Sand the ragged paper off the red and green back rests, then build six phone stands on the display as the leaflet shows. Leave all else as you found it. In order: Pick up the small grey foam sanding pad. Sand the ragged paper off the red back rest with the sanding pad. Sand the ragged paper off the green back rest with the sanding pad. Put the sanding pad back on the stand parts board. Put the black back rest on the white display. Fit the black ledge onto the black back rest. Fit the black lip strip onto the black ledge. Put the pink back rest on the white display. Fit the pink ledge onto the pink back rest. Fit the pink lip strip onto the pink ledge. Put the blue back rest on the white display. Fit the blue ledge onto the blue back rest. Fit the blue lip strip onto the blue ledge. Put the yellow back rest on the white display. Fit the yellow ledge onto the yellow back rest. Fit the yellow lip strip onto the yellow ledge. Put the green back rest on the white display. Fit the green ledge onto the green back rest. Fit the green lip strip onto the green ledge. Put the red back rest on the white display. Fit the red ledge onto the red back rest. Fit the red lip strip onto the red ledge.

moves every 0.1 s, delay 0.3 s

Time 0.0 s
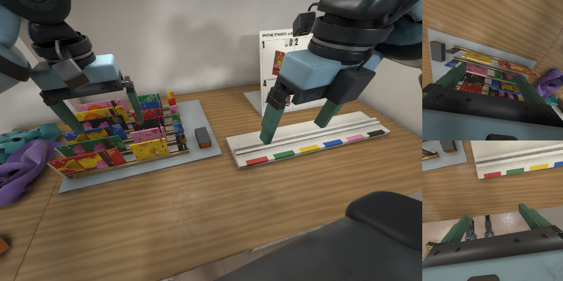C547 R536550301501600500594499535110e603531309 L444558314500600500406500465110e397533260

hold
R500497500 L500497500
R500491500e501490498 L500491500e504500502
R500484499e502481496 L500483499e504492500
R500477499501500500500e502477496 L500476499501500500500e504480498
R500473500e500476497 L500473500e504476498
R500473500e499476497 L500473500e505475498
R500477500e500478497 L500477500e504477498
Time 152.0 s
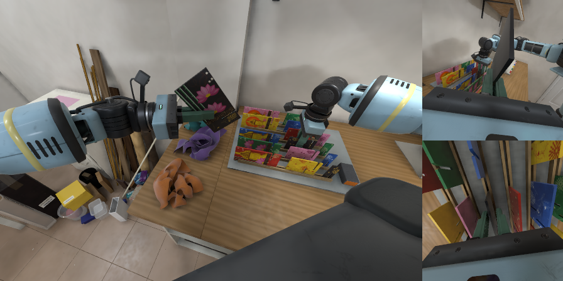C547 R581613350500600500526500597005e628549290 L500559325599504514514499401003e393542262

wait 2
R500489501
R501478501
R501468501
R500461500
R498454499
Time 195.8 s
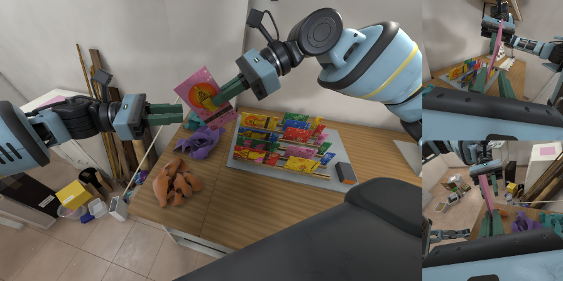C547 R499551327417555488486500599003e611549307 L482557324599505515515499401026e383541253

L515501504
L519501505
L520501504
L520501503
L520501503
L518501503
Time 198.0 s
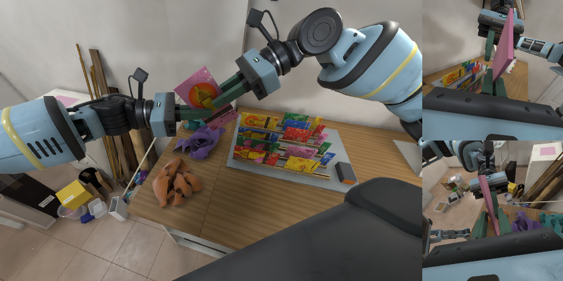C547 R499551327417555488485500599026e610549307 L499558327599505514514499401003e393543262

R523486503
R533487505500500498500 L500499500
R539493506500501496500e520491483
R538507506500504491500e520491482
R535521506499506485500
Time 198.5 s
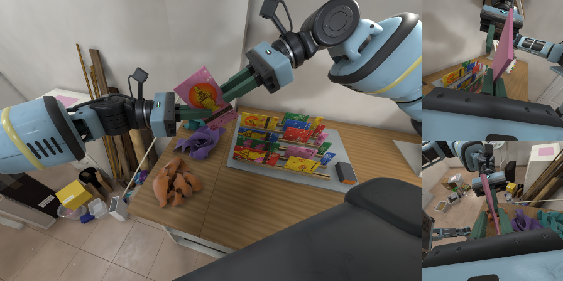C547 R508547329418556488486500599026e615547303 L498558327599505514515499401003e393543262

R536529507499506483500
R538531507499506483500
R539532507499506482500
R539531506499506482500
R539531506499506483500
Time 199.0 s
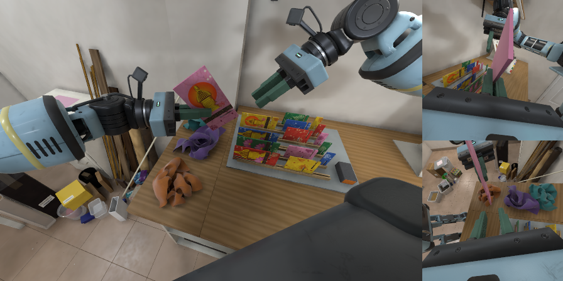C547 R529557333434575495496504600026e624544295 L498558327599505514515499401003e393543262

R539531506499506483500
R540530507499507482500
R540530507499507482500
R540530506499506482500
R539529506499506483500
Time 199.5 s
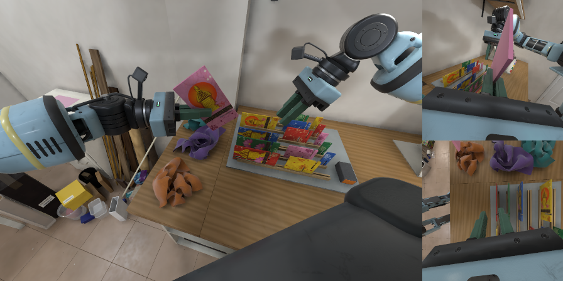C547 R551574336461592499510505599026e629545289 L498558327599505514515499401003e393543262

R536526505499507483500
R531523504499506483500
R524523504500504487500
R519525503500503492500
R513525502
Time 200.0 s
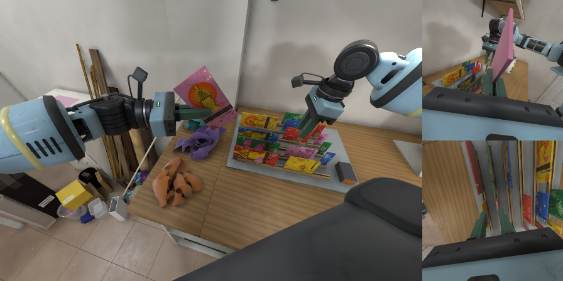C547 R572590339493600500523502597026e630546287 L498558327599505514515499401003e393543262

R507523501
R502514500
R500504500
hold
hold
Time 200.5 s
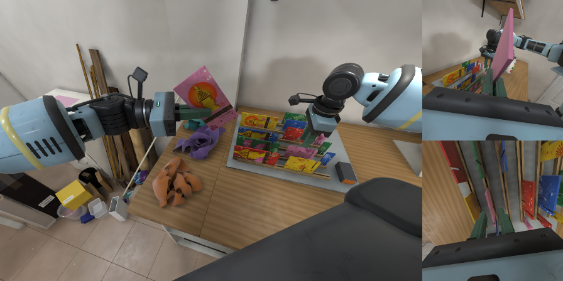C547 R578602340500600500526500597026e631548285 L498558327599505514515499401003e393543262

R499507498
R498515496
R498520497
R499520499e500501500
R500519500e500498501
R500516500501500500500e499500501
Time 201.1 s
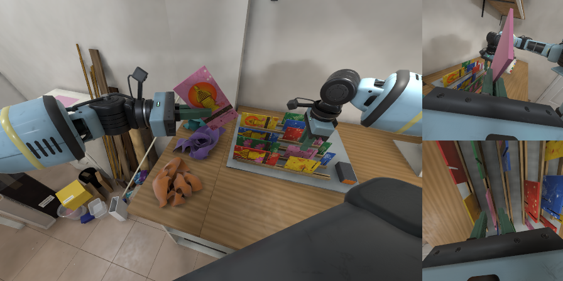C547 R577606339500600500525500597026e631549285 L498558327599505514515499401003e393543262

R500509500e500502500
Re500500500
hold
R500499500500500500474
R500500500
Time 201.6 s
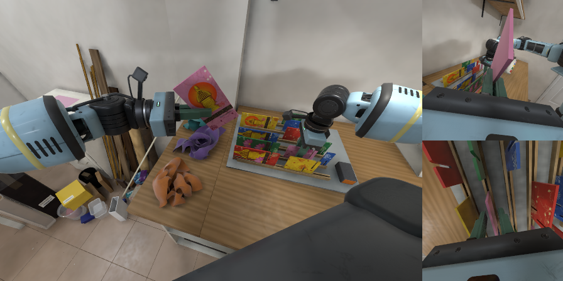C547 R577614339500600501525500597026e631549285 L498558327599505514515499401003e393543262

hold
hold
hold
hold
R500490501
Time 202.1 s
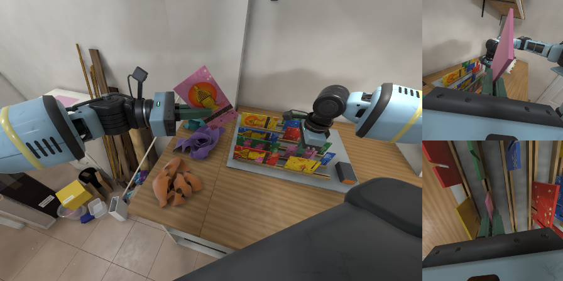C547 R577614339500600500525500597004e631549286 L498558327599505514515499401003e393543262

R500478501
R501467501
R501460501
R498454500
R495453499
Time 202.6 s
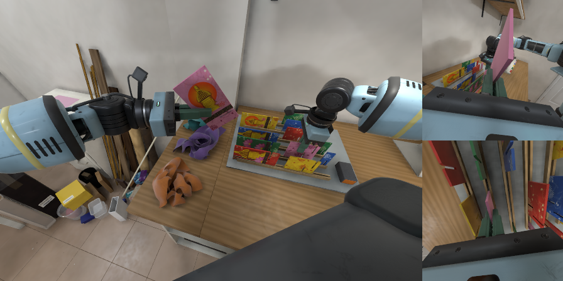C547 R577605339500600501525499597003e632547285 L498558327599505514515499401003e393543262

R491459499497503502500
R487468499495506505500
R486478499494509507500
R487483498492512508500
R486485498491513509500
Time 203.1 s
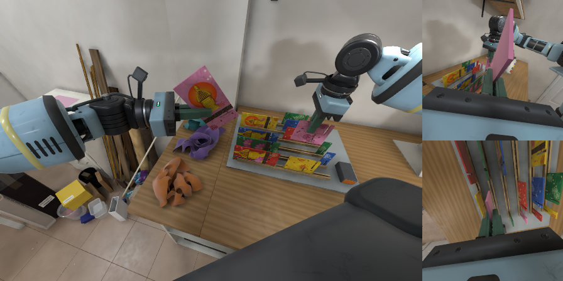C547 R574582339496600497530504595003e629544289 L498558327599505514515499401003e393543262

R485485498492513510500
R483485498492512510500
R482484498492512509500
R481484499492513509500
R481484499492513509500
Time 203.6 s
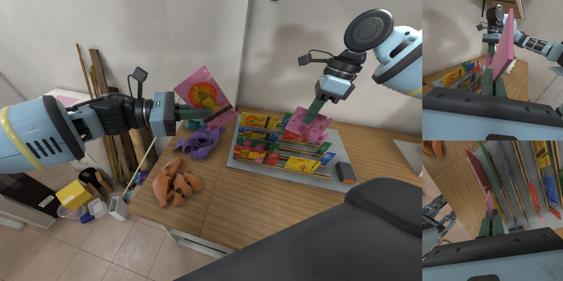C547 R565573338477596485549525584003e627544292 L498558327599505514515499401003e393543262

R481483499491512510500
R481483499491513510500
R482483499492513509500
R481483499492512509500
R481483500492512510500
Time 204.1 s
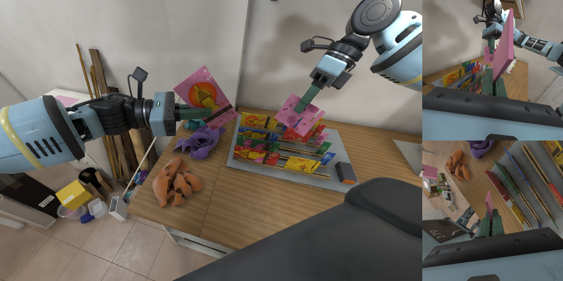C547 R555564337456587478561547564003e625544294 L498558327599505514515499401003e393543262

R482483500492513510500
R482483500492513509500e502495498
R482483500492513509500e503496496
R482482500492513510500
R483484501492512510500
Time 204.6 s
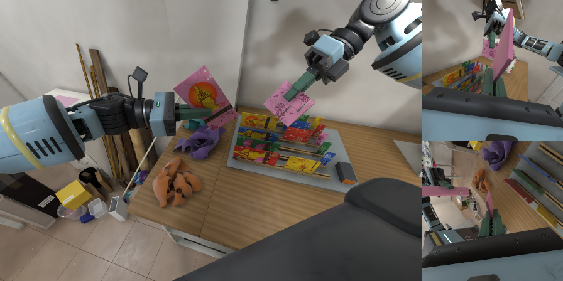C547 R544554337436574479564566540003e625543294 L498558327599505514515499401003e393543262

R486488501492512510500
R487490501492512509500
R483493500494509506500
R478496498497505504500
R477502498
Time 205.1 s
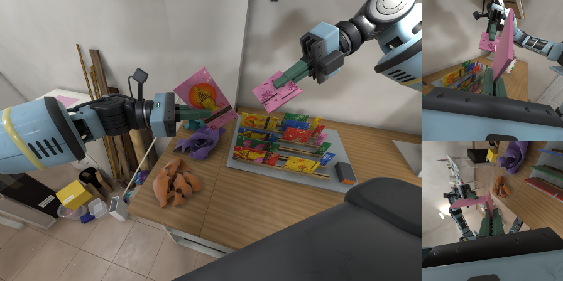C547 R536547338420558486557581513003e626544292 L498559327599505514514499401003e393543262

R480507498
R489506499
hold
hold
hold
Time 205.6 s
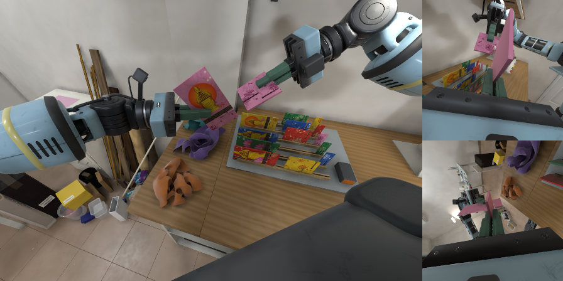C547 R525548337417555488554584509003e624545295 L498559327599505514515499401003e393543262

hold
R494505498499501500500
R488509497
R485510497
R484510498
R484510498
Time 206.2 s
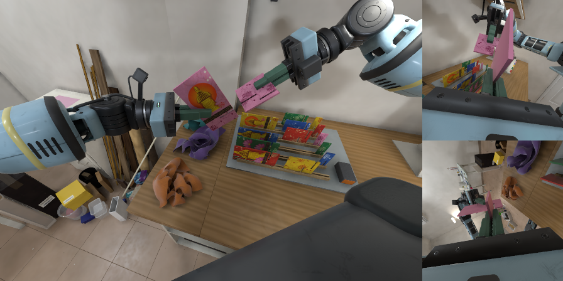C547 R524550336417555488554584507003e623545296 L498559327599505514515499401003e393543262

R487509498
R493505499
hold
hold
hold
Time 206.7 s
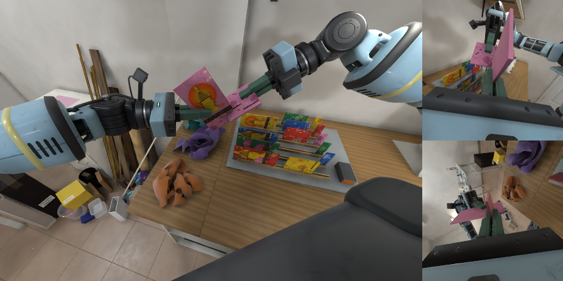C547 R516555335417555488554584507003e621547299 L498559327599505514515499401003e393543262

hold
R496503499
R492505498
R490506498e496499504
R492506499
R495503500
hold
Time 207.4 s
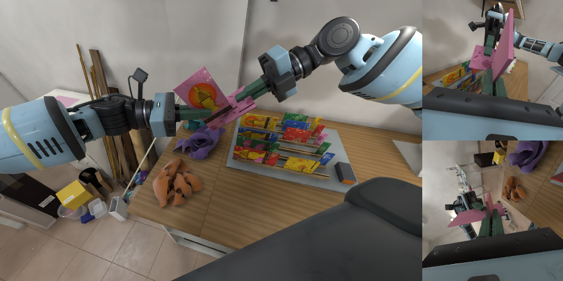C547 R513556334417555488554584507003e619547300 L498559327599505514514499401003e393543262

R500500500
hold
R499501500
R494504499
R488508498
R486509498
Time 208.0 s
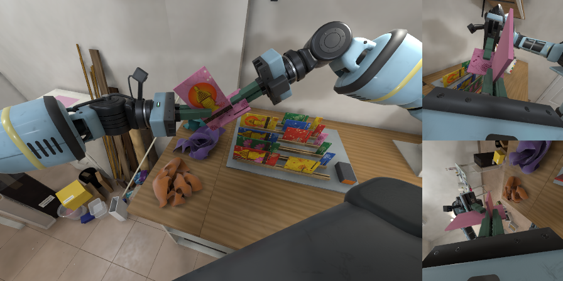C547 R511558334417555488554584507003e619547300 L498558327599505514515499401003e393543262

R487509498
R490507498
R492505498
R495503499
hold
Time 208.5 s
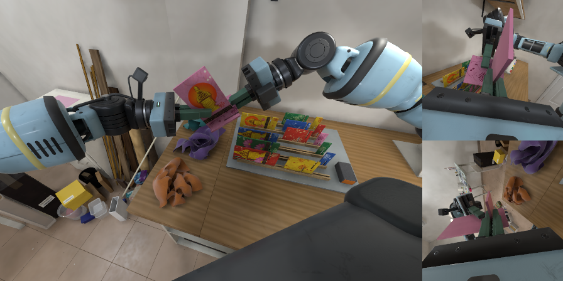C547 R505562333417555488554584507003e615549303 L498558327599505514514499401003e393543262

hold
R498502499
hold
R497502499
hold
hold
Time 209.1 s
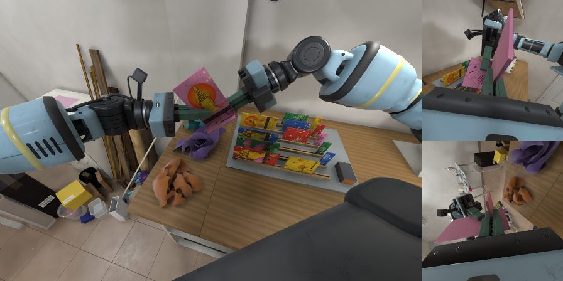C547 R504563333417554488554584507003e615550304 L498559327599506514514499401003e392543262

hold
R500500499
R502499500
R503499500
R503498500
R503499500
hold
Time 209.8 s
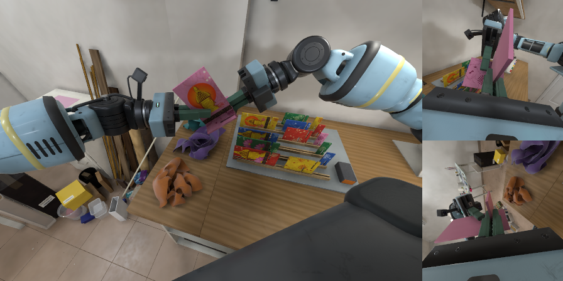C547 R504562333417554488554584507003e615549304 L498558327599505514515499401003e393543262

hold
R501499500500500500523
hold
hold
hold
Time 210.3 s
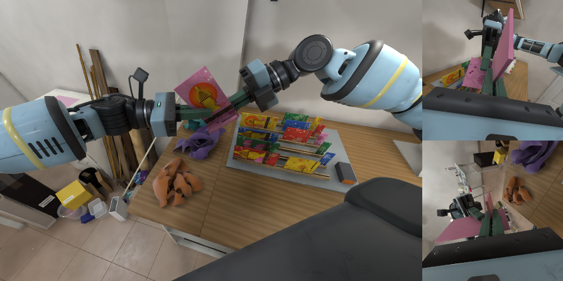C547 R505562333417555488554584507006e615549303 L499558327599505514514499401003e393543262

R502499501
R511493502
R522487504500500500522
R533485506
R540489507500500498500
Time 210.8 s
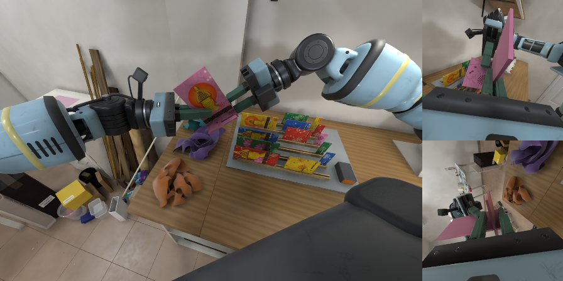C547 R507561334417555488554584507026e617549302 L498558327599505515515499401003e393543262

R541501509500503492500
R541514510500505486500e513491486
R543520512499506484500
R545522512499506485500
R547524512500506485500
